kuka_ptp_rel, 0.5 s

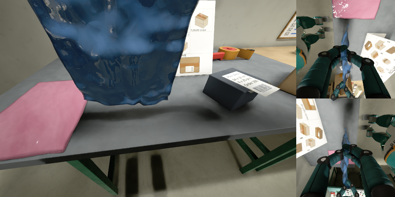R joints 107 62 -58 116 112 -95 -98, 375 -96 344, 9 14 -99, -100 0 -9, 0, tips 0 -3 145, 12 0 145, -12 4 147. L joints 105 60 -55 115 111 -97 -97, 376 94 345, 9 -13 -99, 100 1 9, 0, tips 0 2 144, 12 -4 147, -12 -3 147. Torso joints 474. Base. Head -7 40. Camera 192 -10 235, 76 -9 -65, -12 -99 0

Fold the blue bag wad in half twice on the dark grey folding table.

; hold
